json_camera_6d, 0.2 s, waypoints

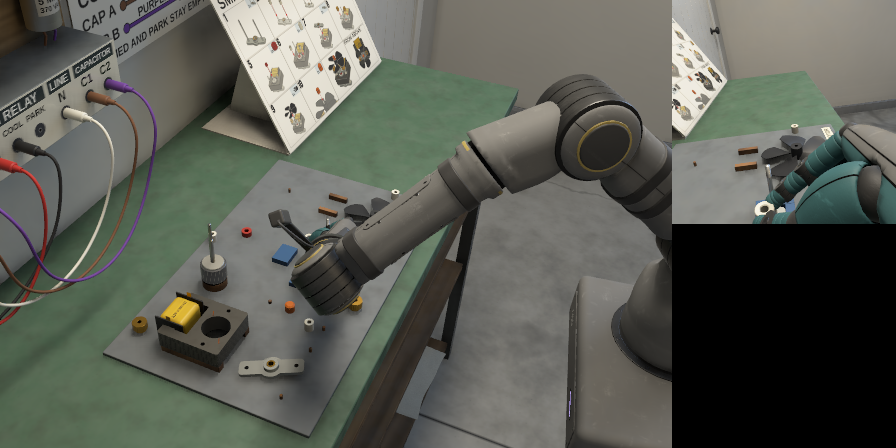R -32 21 1008, -52 8 85, 76 -42 50, 2, tips 13 29 105, 13 49 107, 6 37 56. Base. Camera 1608, 3 -77 -63
{"arm": {"position": [-0.032, 0.021, 1.008], "rotation": [-0.398, -0.904, -0.154, 0.756, -0.418, 0.503], "gripper": 0.002, "thumb": [0.013, 0.029, 0.105], "index": [0.013, 0.049, 0.107], "middle": [0.006, 0.037, 0.056]}, "base": [0.000, 0.000, 0.000]}

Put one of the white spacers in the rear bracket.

{"arm": {"position": [-0.033, 0.037, 1.022], "rotation": [-0.395, -0.906, -0.153, 0.757, -0.415, 0.504], "gripper": 0.000, "thumb": [0.014, 0.037, 0.103], "index": [0.014, 0.040, 0.104], "middle": [0.006, 0.037, 0.056]}, "base": [0.001, 0.001, 0.000]}
